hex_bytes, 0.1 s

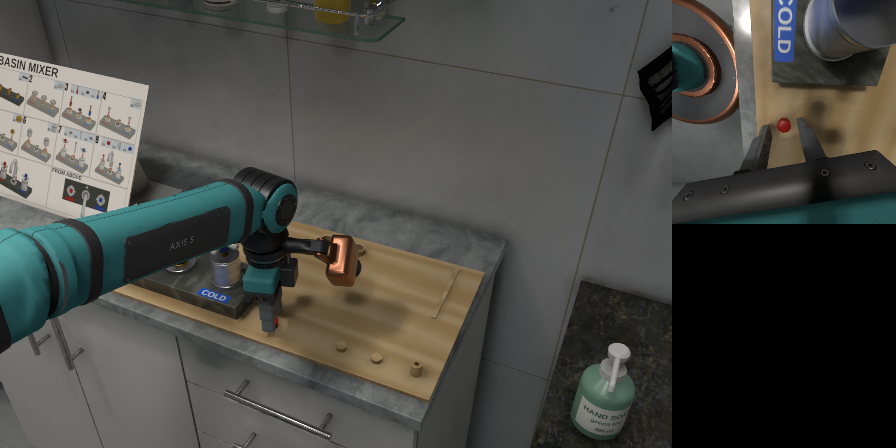R -113 746 786, 0 100 0, 17 0 98, 36. Base. Camera 779, -1 58 81, 100 1 0

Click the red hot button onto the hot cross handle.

7FD7FD80C800800800AC5800800800
